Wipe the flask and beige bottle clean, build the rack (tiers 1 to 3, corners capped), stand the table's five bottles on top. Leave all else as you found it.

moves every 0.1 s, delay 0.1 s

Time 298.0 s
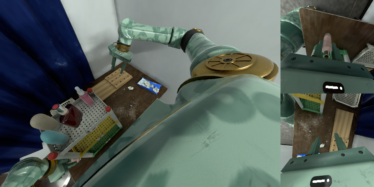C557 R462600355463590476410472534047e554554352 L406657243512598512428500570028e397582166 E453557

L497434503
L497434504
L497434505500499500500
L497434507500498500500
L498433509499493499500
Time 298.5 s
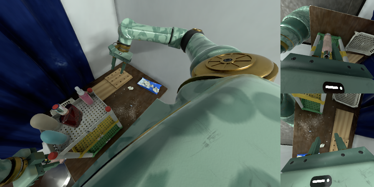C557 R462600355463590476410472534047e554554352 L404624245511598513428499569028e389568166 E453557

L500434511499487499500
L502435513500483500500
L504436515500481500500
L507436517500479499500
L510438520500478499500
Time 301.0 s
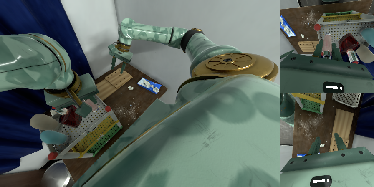C557 R462600355463590476410472534047e554554352 L450580291491598515414500449028e398518237 E453557

L499521500
L500512499
L501507499
L501506499500500500514
L500504500
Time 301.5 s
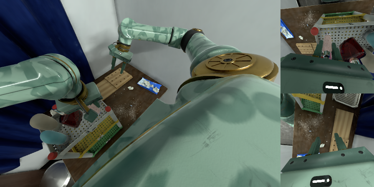C557 R462600355463590476410472534047e554554352 L450589291491599515414500449029e398525238 E453557

hold
hold
hold
hold
L500484499e500491498
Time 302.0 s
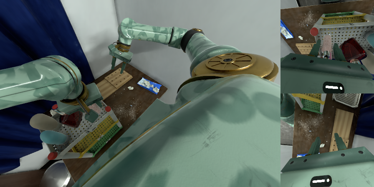C557 R462600355463590476410472534047e554554352 L450590291491599515414500449042e398525238 E453557

L500466499e501479495
L501452496e503468493
L502446491500501501524e504461489
L496450485499502502500e500463482
L487458481499502502533e495471476
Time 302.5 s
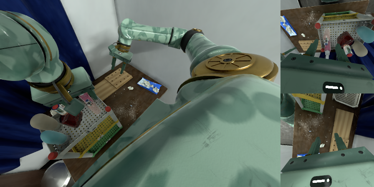C557 R462600355463590476410472534047e553554352 L450569288491598515413500450066e398513235 E453557

L475471477499503502500
L465483475498503502500
L455494472498503503500
L448504470498504503500e474515455
L446512471498504504500e474523454
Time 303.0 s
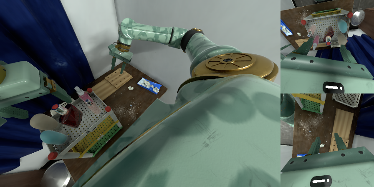C557 R462600355463590476410472534047e554554352 L433558275488598514411495455090e391505217 E453557

L445517472498504504500e478527454
L445521473497504504500e482528454
L445523474497504504500e487530457
L447524475498504504500
L446525475498504504500
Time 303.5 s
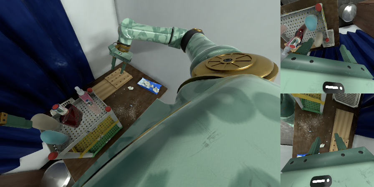C557 R462600355463590476410472534047e554554352 L405568261483598512408488462090e380519194 E453557

L446524475498504504500
L446523474498504504500
L448520474498503503500
L452516475498502502500
L470509484
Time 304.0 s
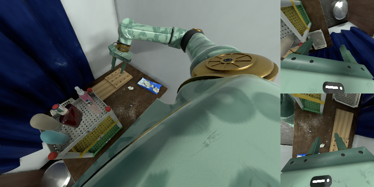C557 R462600355463590476410472534047e554554352 L380578250479597510407483469090e380533173 E453557

L489504494
hold
hold
hold
hold
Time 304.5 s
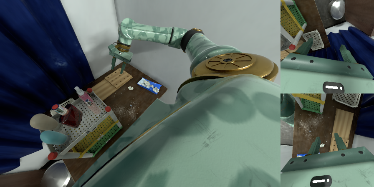C557 R462600355463590476410472534047e554554352 L372581246478597509406482470090e381535168 E453557

hold
hold
hold
hold
hold
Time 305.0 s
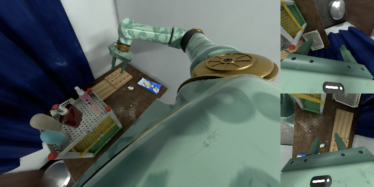C557 R462600355463590476410472534047e554554352 L372581246478597509407482469090e381535168 E453557

hold
hold
hold
hold
hold
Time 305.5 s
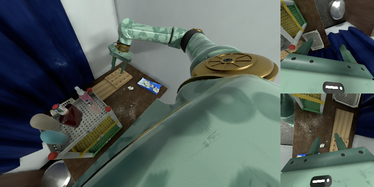C557 R462600355463590476410472534047e554554352 L372581246478597509407482469090e381535168 E453557

done
